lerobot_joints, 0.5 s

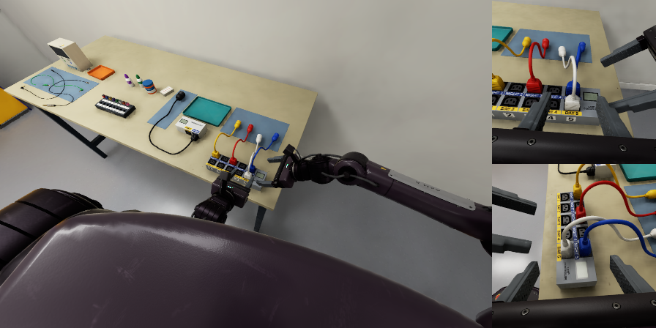R joints 63 45 -93 107 -29 -1 57, 433 34 919, 12 75 -65, 99 -16 0, 96. L joints -21 40 -54 133 53 -32 3, 378 109 937, 86 -13 -50, -15 -99 0, 60. Torso joints 790. Camera 118 19 1485, 49 14 -86, 28 -96 0
{"right_j1.pos": 62.5, "right_j2.pos": 44.7, "right_j3.pos": -92.6, "right_j4.pos": 107.2, "right_j5.pos": -29.2, "right_j6.pos": -1.5, "right_j7.pos": 57.3, "right_grip.pos": 87, "left_j1.pos": -21.0, "left_j2.pos": 39.6, "left_j3.pos": -54.3, "left_j4.pos": 133.5, "left_j5.pos": 53.0, "left_j6.pos": -32.2, "left_j7.pos": 2.6, "left_grip.pos": 55, "t1.pos": 789.7}

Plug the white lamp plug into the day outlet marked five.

{"right_j1.pos": 64.1, "right_j2.pos": 47.3, "right_j3.pos": -91.1, "right_j4.pos": 110.2, "right_j5.pos": -31.4, "right_j6.pos": -0.7, "right_j7.pos": 59.0, "right_grip.pos": 87, "left_j1.pos": -22.5, "left_j2.pos": 39.7, "left_j3.pos": -55.0, "left_j4.pos": 136.5, "left_j5.pos": 55.5, "left_j6.pos": -32.0, "left_j7.pos": -0.9, "left_grip.pos": 55, "t1.pos": 789.7}
